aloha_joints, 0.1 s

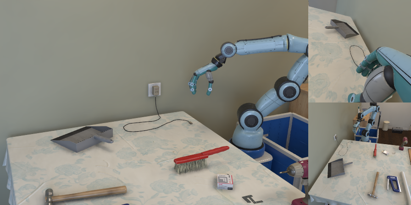R joints 31 -46 10 135 5 44 9, 506 -105 234, 10 14 -98, 78 -62 -1, 56, tips 18 19 148, 25 92 149, 5 93 149, -15 93 145, -33 96 130. Camera 1496 1452 815, -39 -86 -33, -91 41 1
[0.537, -0.807, 0.167, 2.361, 0.084, 0.767, 0.155, 0.49, 0.018, 0.019, 0.148, 0.025, 0.092, 0.149, 0.005, 0.093, 0.149, -0.015, 0.093, 0.145, -0.033, 0.096, 0.130]

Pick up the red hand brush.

[0.232, -0.815, 0.181, 2.378, -0.243, 0.757, 0.717, 0.49, 0.018, 0.019, 0.148, 0.025, 0.092, 0.149, 0.005, 0.092, 0.149, -0.015, 0.093, 0.145, -0.033, 0.096, 0.130]
